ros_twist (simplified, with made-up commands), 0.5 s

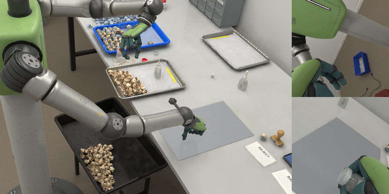R 718 -145 23, -5 13 -99, 94 33 0, 11, tips 3 6 123, 20 31 88, 6 32 92, -10 41 59, -22 41 54. L 462 23 350, 0 -50 -87, 98 16 -9, 26, tips 15 -27 125, 24 -67 125, 6 -68 126, -10 -40 66, -21 -40 60. Camera 161 -1213 1233, 22 72 -65, 97 -22 8

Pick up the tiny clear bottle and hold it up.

right_twist: {linear: {x: 0.000, y: 0.000, z: 0.000}, angular: {x: 0.00, y: 0.00, z: 0.00}}
right_gripper: {position: 0.000}
right_thumb: {thumb_x: 0.006, thumb_y: 0.028, thumb_z: 0.002}
right_index: {index_x: 0.000, index_y: 0.000, index_z: 0.007}
right_middle: {middle_x: 0.000, middle_y: 0.000, middle_z: 0.011}
right_ring: {ring_x: 0.000, ring_y: 0.000, ring_z: 0.000}
right_little: {little_x: 0.000, little_y: 0.000, little_z: 0.000}
left_twist: {linear: {x: 0.000, y: 0.000, z: 0.000}, angular: {x: 0.00, y: 0.00, z: 0.00}}
left_gripper: {position: 0.026}
left_thumb: {thumb_x: 0.000, thumb_y: 0.000, thumb_z: 0.000}
left_index: {index_x: 0.000, index_y: 0.000, index_z: 0.000}
left_middle: {middle_x: 0.000, middle_y: 0.000, middle_z: 0.000}
left_ring: {ring_x: 0.000, ring_y: 0.000, ring_z: 0.000}
left_little: {little_x: 0.000, little_y: 0.000, little_z: 0.000}
